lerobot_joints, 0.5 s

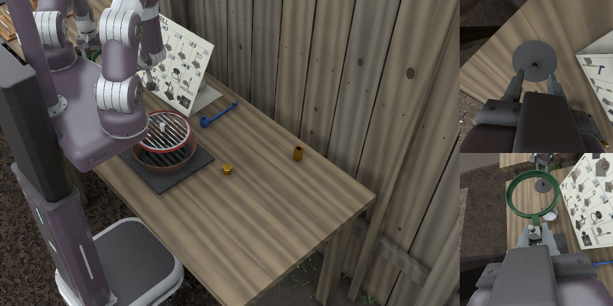R joints -37 27 31 120 -55 -46 3, 277 140 305, -1 74 -67, 100 0 -1, 24. L joints 51 87 -11 83 1 23 -7, 343 538 82, -1 -2 -100, 70 -72 1, 50. Torso joints 827. Base. Camera -440 -1177 1427, 46 51 -73, 74 -67 0
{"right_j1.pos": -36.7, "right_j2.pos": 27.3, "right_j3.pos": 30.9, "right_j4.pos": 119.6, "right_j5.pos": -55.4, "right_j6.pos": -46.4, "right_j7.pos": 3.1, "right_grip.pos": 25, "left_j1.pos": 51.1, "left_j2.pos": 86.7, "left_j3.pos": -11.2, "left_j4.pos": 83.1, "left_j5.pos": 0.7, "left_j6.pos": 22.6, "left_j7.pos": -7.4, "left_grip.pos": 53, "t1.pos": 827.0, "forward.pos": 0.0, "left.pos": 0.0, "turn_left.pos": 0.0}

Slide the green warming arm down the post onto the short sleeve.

{"right_j1.pos": -36.7, "right_j2.pos": 38.1, "right_j3.pos": 36.5, "right_j4.pos": 110.8, "right_j5.pos": -50.1, "right_j6.pos": -51.1, "right_j7.pos": -5.0, "right_grip.pos": 0, "left_j1.pos": 51.1, "left_j2.pos": 86.8, "left_j3.pos": -11.0, "left_j4.pos": 83.2, "left_j5.pos": 0.6, "left_j6.pos": 21.4, "left_j7.pos": -7.3, "left_grip.pos": 53, "t1.pos": 827.1, "forward.pos": 0.1, "left.pos": 0.0, "turn_left.pos": 0.0}
